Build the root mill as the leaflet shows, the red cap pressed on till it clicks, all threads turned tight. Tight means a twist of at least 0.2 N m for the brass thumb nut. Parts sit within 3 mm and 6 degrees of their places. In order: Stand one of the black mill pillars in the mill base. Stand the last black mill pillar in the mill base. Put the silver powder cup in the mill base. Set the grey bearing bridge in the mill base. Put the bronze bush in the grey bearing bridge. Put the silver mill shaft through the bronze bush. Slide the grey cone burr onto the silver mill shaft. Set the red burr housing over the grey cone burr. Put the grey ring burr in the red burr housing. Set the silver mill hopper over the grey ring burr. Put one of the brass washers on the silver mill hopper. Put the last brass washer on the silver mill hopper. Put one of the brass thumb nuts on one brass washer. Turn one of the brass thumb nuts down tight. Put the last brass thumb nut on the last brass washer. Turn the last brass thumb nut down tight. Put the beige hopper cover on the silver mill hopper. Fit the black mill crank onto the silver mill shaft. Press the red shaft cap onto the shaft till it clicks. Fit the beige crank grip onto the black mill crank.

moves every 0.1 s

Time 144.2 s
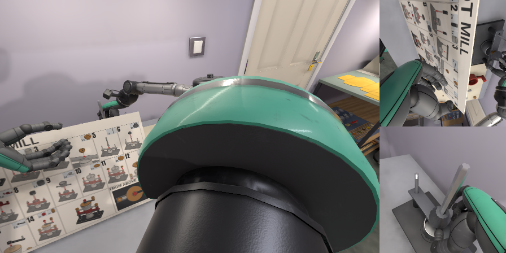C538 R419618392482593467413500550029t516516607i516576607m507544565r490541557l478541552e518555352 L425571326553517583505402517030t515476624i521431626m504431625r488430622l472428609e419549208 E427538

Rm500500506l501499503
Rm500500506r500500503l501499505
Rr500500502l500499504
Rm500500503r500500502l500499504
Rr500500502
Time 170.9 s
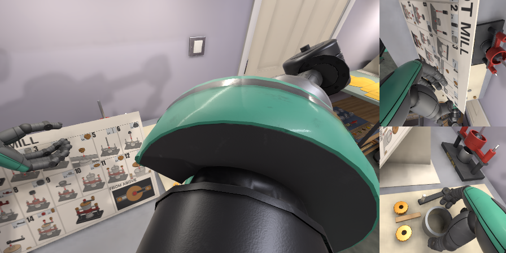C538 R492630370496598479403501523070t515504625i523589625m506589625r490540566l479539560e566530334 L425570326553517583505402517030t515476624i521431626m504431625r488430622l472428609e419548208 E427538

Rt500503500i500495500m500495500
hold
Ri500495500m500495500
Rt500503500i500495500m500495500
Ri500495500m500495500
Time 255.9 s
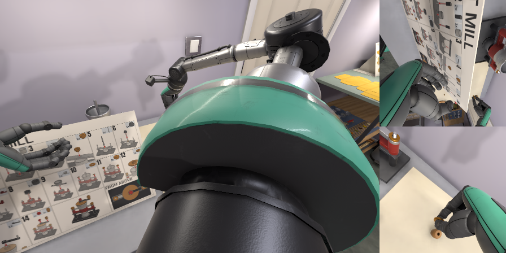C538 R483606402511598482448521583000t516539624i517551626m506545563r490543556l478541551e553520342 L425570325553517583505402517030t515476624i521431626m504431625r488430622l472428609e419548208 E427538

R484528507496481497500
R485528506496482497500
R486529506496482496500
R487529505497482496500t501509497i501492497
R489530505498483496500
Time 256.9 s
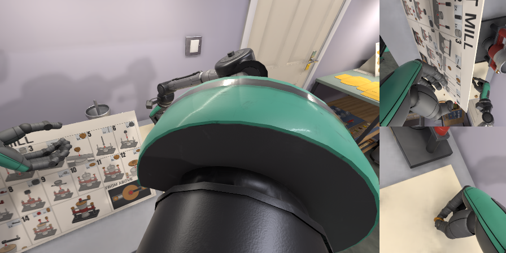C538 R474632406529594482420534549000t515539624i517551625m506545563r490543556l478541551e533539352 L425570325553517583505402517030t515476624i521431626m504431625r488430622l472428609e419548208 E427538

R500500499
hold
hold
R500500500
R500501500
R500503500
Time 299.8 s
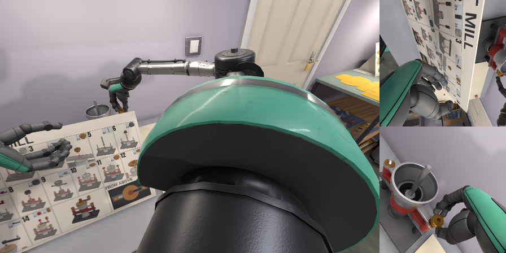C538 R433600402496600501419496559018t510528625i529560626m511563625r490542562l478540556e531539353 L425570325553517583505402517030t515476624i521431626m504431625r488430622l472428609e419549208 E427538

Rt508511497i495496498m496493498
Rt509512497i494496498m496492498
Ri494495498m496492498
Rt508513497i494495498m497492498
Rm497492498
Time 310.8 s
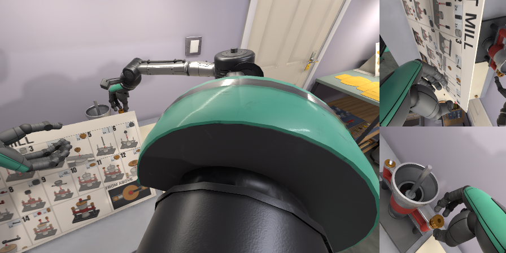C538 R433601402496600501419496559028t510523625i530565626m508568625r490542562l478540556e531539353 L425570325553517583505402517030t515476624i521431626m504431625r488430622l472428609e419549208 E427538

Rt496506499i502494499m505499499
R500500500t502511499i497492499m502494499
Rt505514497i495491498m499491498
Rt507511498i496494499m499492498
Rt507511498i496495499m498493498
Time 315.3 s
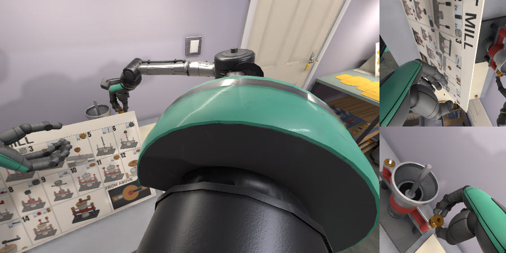C538 R433601402496600501419496559019t510528625i529560626m511563625r490542562l478540556e531539353 L425570325553517583505402517030t515476624i521431626m504431625r488430622l472428609e419549208 E427538

Rt508511497i495495498m497493498
Rt508512497i495496498m496492498
Rt508512497i494495498m495492498
Rt508513497i494495498m496492498
Ri495494498m497492498
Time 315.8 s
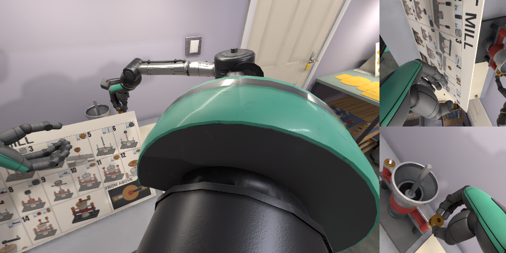C538 R433601402496600501419496559020t517527625i521564626m505560625r490542562l478540556e531539353 L425570325553517583505402517030t515476624i521431626m504431625r488430622l472428609e419549208 E427538

Rt505514496m498492498
Rt502500499i499501499m497500500
Rt502496499i500504499m496503500
Rt501496500i501504500m496504500
Rt497497500i504502500m500505500
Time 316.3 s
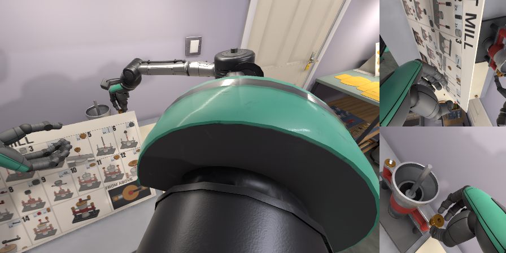C538 R433601402496600501419496559026t521523624i520568625m499561625r490542562l478540556e531539353 L425570326553517583505402517030t515476624i521431626m504431625r488430622l472428609e419549208 E427538

Rt492498500i508499500m505506500
Rt488500500i510496500m510506500
Rt489502500i509495500m510505500
Rt495505500i503494500m506500500
Rt501510499i498492499m502495499
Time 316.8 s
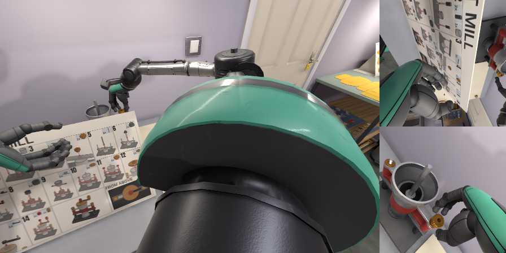C538 R433601402496600501419496559024t507526624i532561625m511567625r490542562l478540556e531539353 L425570326553517583505402517030t515476624i521431626m504431625r488430622l472428609e419549208 E427538

Rt505514498i495491498m500491498
Rt508512498i495494499m499491498
hold
Ri496495499m498493498
Rt507511497i496495498m497493498
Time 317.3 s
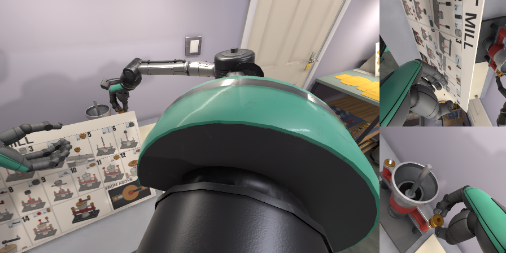C538 R433601402496600501419496559019t511528625i528560626m511563625r490542562l478540556e531539353 L425570325553517583505402517030t515476624i521431626m504431625r488430622l472428609e419549208 E427538

Rt508511497i495496498m496493498
Rt508512497i494496498m495492498
Rt508513497i494495498m496492498
Ri495495498m497492498
Rt505514496i496494498m498492498
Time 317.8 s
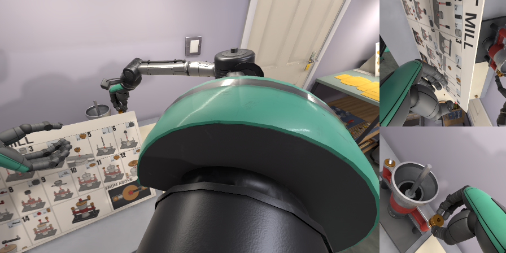C538 R433601402496600501419496559020t518527625i521563626m505559625r490542562l478540556e531539353 L425570325553517583505402517030t515476624i521431626m504431625r488430622l472428609e419549208 E427538

Rt502501500i498501500m497499501
Rt502498500i499503500m496502501
Rt502496500i500505500m496504500
Rt500497500i502503500m498504500
Rt494498500i506500500m503506500
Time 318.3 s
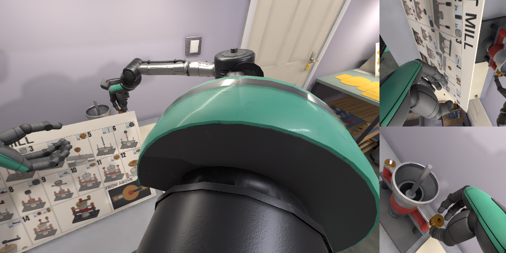C538 R433601402496600501419496559028t520523625i521568626m500562626r490542562l478540556e531539353 L425570326553517583505402517030t515476624i521431626m504431625r488430622l472428609e419549208 E427538

Rt489500500i510496500m508506500
Rt488501500i510494500m510506500
Rt492504499i506494499m508502499
Rt498508499i500494499m504497499
Rt504513498i496492498m501492498
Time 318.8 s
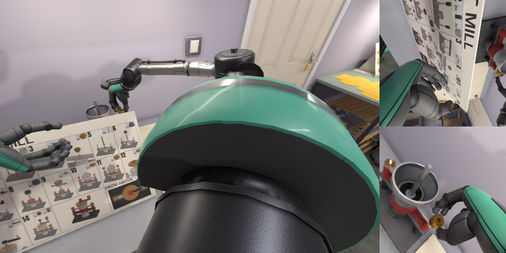C538 R433601402496600501420496559020t507527624i531560625m512566625r490542562l478540556e531539353 L425570326553517583505402517030t515476624i521431626m504431625r488430622l472428609e419549208 E427538

Rt505514498i495492499m499491499
Rt508511498i496495499m498492498
Ri496495499m498493498
Rt508511498i495496498m497493498
Rt508511497i495496498m496493498
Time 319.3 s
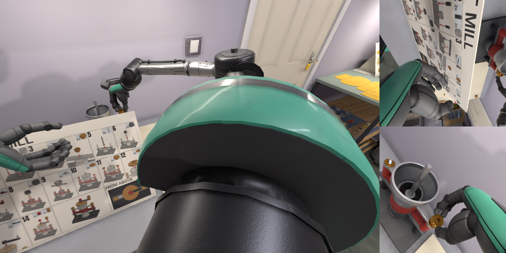C538 R433601402496600501419496559019t511528625i527561626m510562625r490542562l478540556e531539353 L425570325553517583505402517030t515476624i521431626m504431625r488430622l472428609e419549208 E427538

Rt509512497i494496498m496493498
Rt508512497i495495498m496492498
Rt508513497i495495498m497492498
Ri496494498m497492498
Rt505514496i496494498
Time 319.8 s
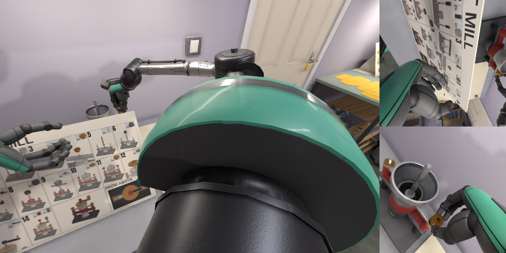C538 R433601402496600501419496559019t519527625i520564626m504558625r490542562l478540556e531539353 L425570325553517583505402517030t515476624i521431626m504431625r488430622l472428609e419549208 E427538

Rt502499500i499502500m497501501
Rt502496500i500505500m496504501
Rt501496500i502504500m497505501
Rt497497500i505502500m501506500
Rt491499500i509498500m506506500
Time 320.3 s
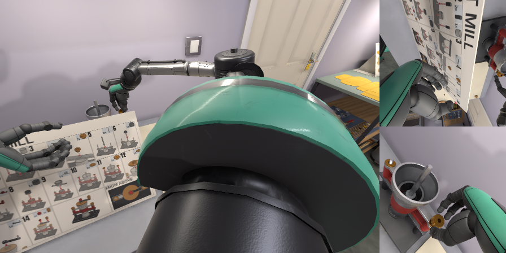C538 R433601402496600501419496559028t518523625i523568626m501564626r490542562l478540556e531539353 L425570326553517583505402517030t515476624i521431626m504431625r488430622l472428609e419549208 E427538

Rt488501500i510495500m510506500
Rt490503499i507494499m509503499
Rt496506499i502494499m505499499
Rt502511499i497492499m502494499
Rt505514498i495491499m499491499
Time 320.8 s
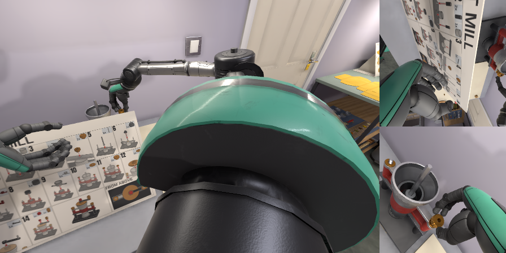C538 R433601402496600501420496559019t508528624i530559625m512565625r490542562l478540556e531539353 L425570326553517583505402517030t515476624i521431626m504431625r488430622l472428609e419549208 E427538

Rt507511498i496494499m498492498
Rt507510498i496495499
Rt508511497i496495498m498493497
Rt508511497i495495498m497493498
Rt508512497i494496498m496492498
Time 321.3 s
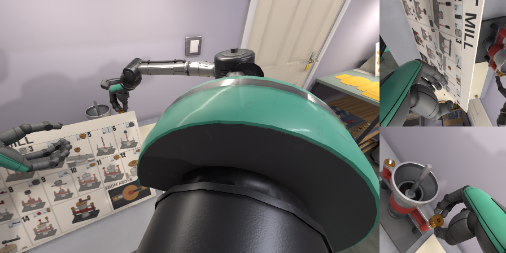C538 R433601402496600501419496559019t513527625i527561626m509562625r490542562l478540556e531539353 L425570325553517583505402517030t515476624i521431626m504431625r488430622l472428609e419549208 E427538

Rt508512497i494495498m496492498
Rt507513497i495495498m496492498
Rt506513497i495494498m497492498
Rt505514496m498492498
Rt502500499i498501499m498500500
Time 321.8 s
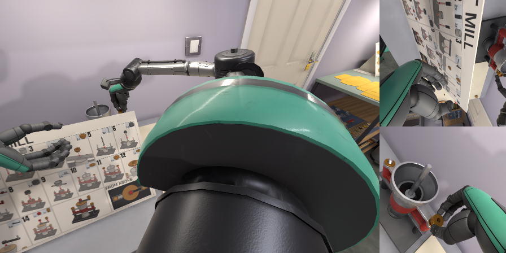C538 R433601402496600501419496559019t520527625i520564626m504558625r490542562l478540556e531539353 L425570325553517583505402517030t515476624i521431626m504431625r488430622l472428609e419549208 E427538

Rt501497499i500504499m496503500
Rt501496500i501505500m496504500
Rt498497500i503503500m499504500
R500500500t493498500i507499500m504506500
Rt488500500i510496500m509506500
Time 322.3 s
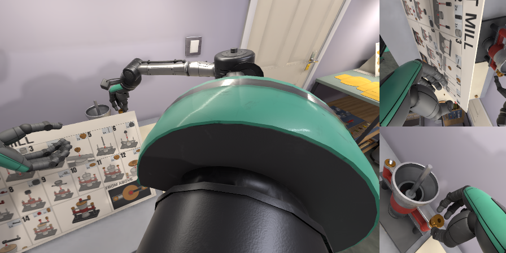C538 R433601402496600501419496559029t516523624i525567625m503565625r490542562l478540556e531539353 L425570326553517583505402517030t515476624i521431626m504431625r488430622l472428609e419549208 E427538

Rt488501500i509494500m510505500
Rt493504500i505494500m507501500
Rt500509499i499493499m503496499
Rt505514499i495492499m500492499
Rt506514498i495492499m499492499
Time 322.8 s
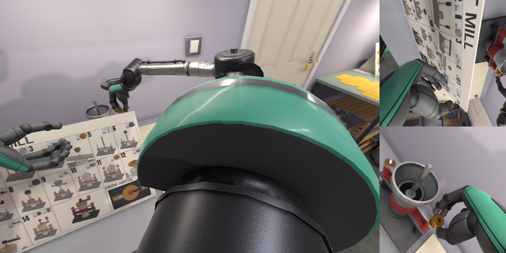C538 R433601402496600501420496559018t508528625i530559626m512564625r490542562l478540556e531539353 L425570326553517583505402517030t515476624i521431626m504431625r488430622l472428609e419549208 E427538

Rt508511498i496495499m498493498
Ri496495498m498493498
Rt508511497i495496498m497493498
Rt508511497i495496498m496493498
Rt508512497i495496498m495492498
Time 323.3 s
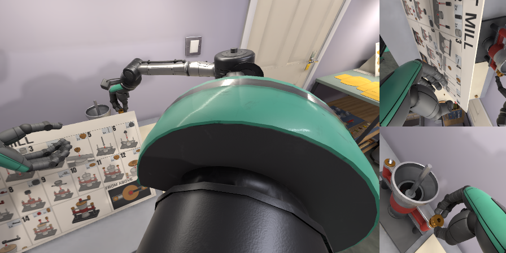C538 R433601402496600501419496559020t513527625i526561626m508562625r490542562l478540556e531539353 L425570326553517583505402517030t515476624i521431626m504431625r488430622l472428609e419549208 E427538

Rt508513497i495495498m496492498
Rt507513497i495495498m497492498
Rt506514496i495494498m498492498
Rt505514496
Rt502499500i499503500m497502501
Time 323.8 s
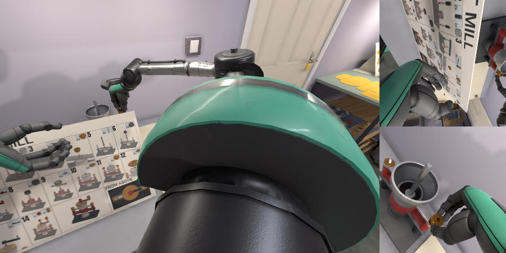C538 R433601402496600501419496559019t520527625i519564626m503557625r490542562l478540556e531539353 L425570325553517583505402517030t515476624i521431626m504431625r488430622l472428609e419549208 E427538

Rt501496500i501505500m495505501
Rt500496500i502504500m497505501
Rt495497500i506501500m502506500
Rt490499500i509497500m507506500
Rt488501500i510495500m510506500
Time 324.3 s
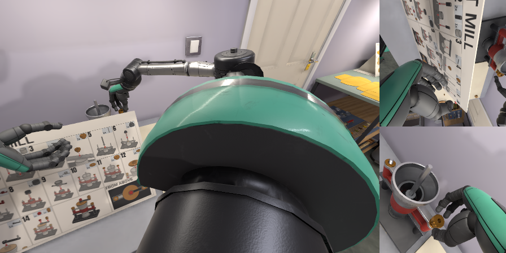C538 R433601402496600501419496559029t513522625i528566626m505566626r490542562l478540556e531539353 L425570326553517583505402517030t515476624i521431626m504431625r488430622l472428609e419549208 E427538

Rt491503500i507494500m508503500
Rt497507499i501494499m505498499
Rt503512498i496492498m501493498
Rt506515497i495491498m499491498
Rt508511498i496494499m498492498
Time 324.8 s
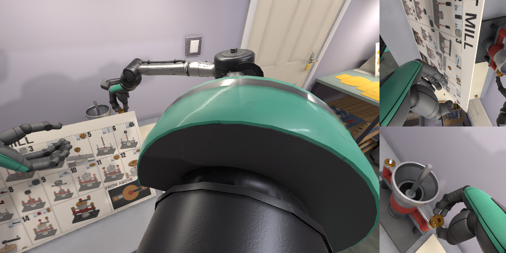C538 R433601402496600501420496559018t508529624i530559625m511564625r490542562l478540556e531539353 L425570325553517583505402517030t515476624i521431626m504431625r488430622l472428609e419549208 E427538

Ri496495499
Rt508511498i495495499m498493498
Rt508511497i495496498m497493498
Rt508512497i495496498m496492498
Rt508512497i495495498m495492498
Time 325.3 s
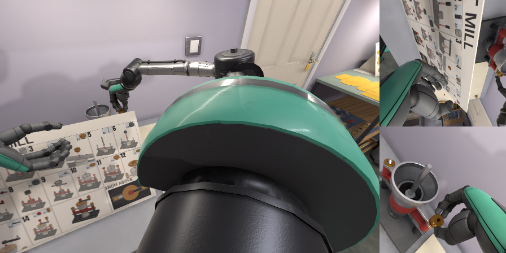C538 R433601402496600501419496559020t513527625i525562626m508562625r490542562l478540556e531539353 L425570325553517583505402517030t515476624i521431626m504431625r488430622l472428609e419549208 E427538

Rt508513497i495495498m496492498
Ri495494498m497492498
Rt506514497i496494498m498492498
Rt502500500i498501500m497500500
Rt502497499i500504500m496503500
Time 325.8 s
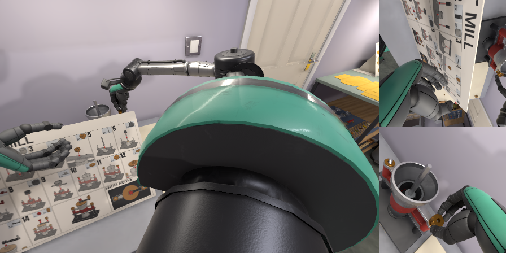C538 R433601402496600501419496559021t520526625i519565626m502558625r490542562l478540556e531539353 L425570325553517583505402517030t515476624i521431626m504431625r488430622l472428609e419549208 E427538

Rt501496499i501504500m496504500
Rt498497499i504502499m500505500
Rt492498500i508499500m505506500
Rt488500500i510496500m510507500
Rt489502500i509495500m510505500
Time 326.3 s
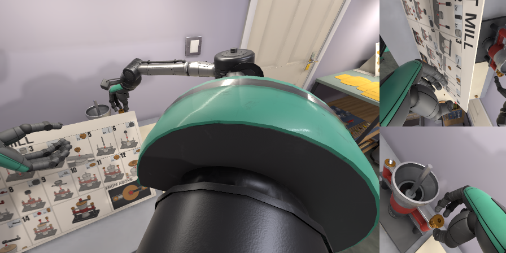C538 R433601402496600501419496559029t511523624i530565626m507567625r490542562l478540556e531539353 L425570325553517583505402517030t515476624i521431626m504431625r488430622l472428609e419549208 E427538

Rt495505500i504494500m506500500
Rt501510499i498493499m502494499
Rt505514498i495491498m500491498
Rt507512498i495493498m499491498
Ri496495499
